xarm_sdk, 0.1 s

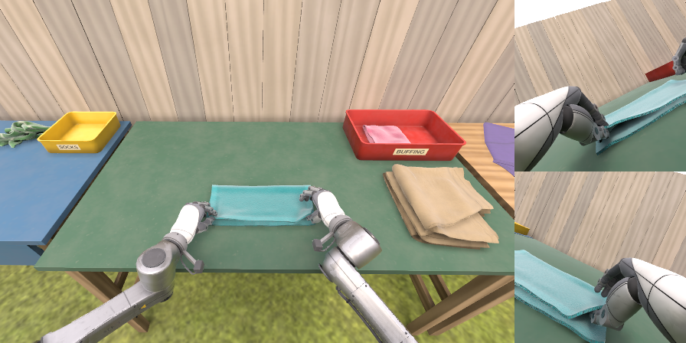R 623 -154 38, 53 30 -80, 82 7 57, 32, tips 15 27 134, 25 75 135, 6 75 135, -12 76 132. L 591 144 31, 61 -31 -73, -75 9 -66, 0, tips 17 -43 135, 23 -57 136, 9 -55 137, -12 -51 131. Base. Head 0 43. Camera 137 1 647, 73 0 -68, 0 -100 0
right.set_servo_cartesian([622.9, -154.2, 38.5, 144.4, -12.0, 103.2])
right.set_gripper_position(264)
right.move_thumb(14.7, 26.8, 133.9)
right.move_index(25.1, 75.1, 135.5)
right.move_middle(6.3, 75.3, 135.1)
right.move_ring(-11.5, 75.9, 131.8)
left.set_servo_cartesian([590.7, 143.8, 31.5, -138.0, -10.5, -105.9])
left.set_gripper_position(0)
left.move_thumb(17.2, -43.0, 135.3)
left.move_index(23.5, -56.7, 135.9)
left.move_middle(9.0, -54.5, 136.6)
left.move_ring(-11.6, -51.0, 131.0)
base.move(0.0, 0.0, 0.0)
head.move(0.1, 43.0)

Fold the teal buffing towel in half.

right.set_servo_cartesian([620.7, -157.0, 38.4, 145.0, -11.6, 103.5])
right.move_thumb(14.5, 26.9, 133.9)
right.move_index(24.7, 75.1, 134.8)
right.move_middle(6.4, 75.9, 134.7)
right.move_ring(-11.5, 75.2, 131.7)
left.set_servo_cartesian([587.6, 144.1, 30.5, -138.0, -10.4, -105.9])
left.move_thumb(21.4, -79.5, 117.8)
left.move_index(21.0, -37.0, 127.0)
left.move_middle(5.9, -42.4, 130.3)
head.move(0.2, 42.9)
